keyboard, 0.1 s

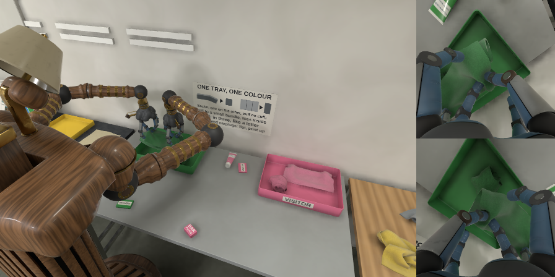R -212 907 1257, 3 100 8, -94 0 34, 5, tips 0 -6 177, 72 0 179, 2 19 176, -75 0 179. L -391 906 1322, 3 100 8, -94 0 35, 8, tips 0 9 178, 72 0 179, 0 -18 178, -99 0 182. Base. Camera 1908, 0 60 80, 100 1 0

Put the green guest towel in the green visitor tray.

R> d3 f3 w5 i1 x5 L> d2 f3 w4 x8
